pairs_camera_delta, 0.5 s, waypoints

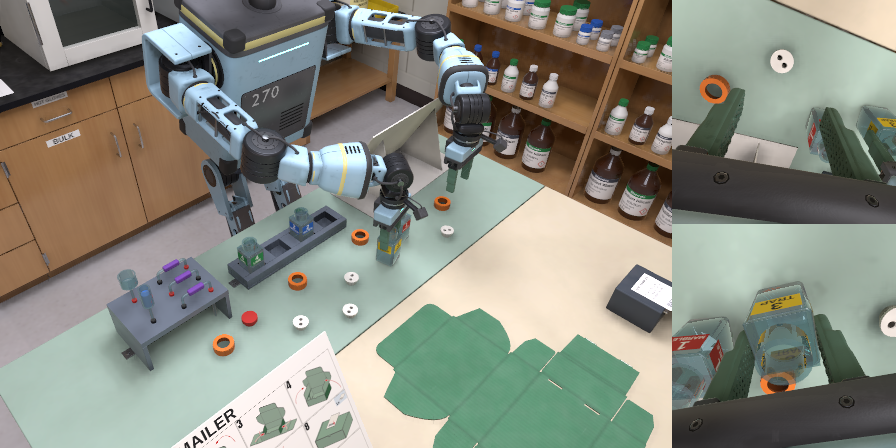R 138 38 1438, -1 76 65, -52 55 -65, 49. L 315 -112 1446, -2 76 65, -63 50 -60, 65. Base. Camera 1044, 2 -76 -65

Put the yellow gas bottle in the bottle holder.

R: position x=-169 y=-80 z=-60 rotation rx=+0.3 ry=+5.3 rz=+5.1 grip=-10 | L: position x=+0 y=+0 z=+0 | base forward=+0 left=+0 turn_left=+0.0
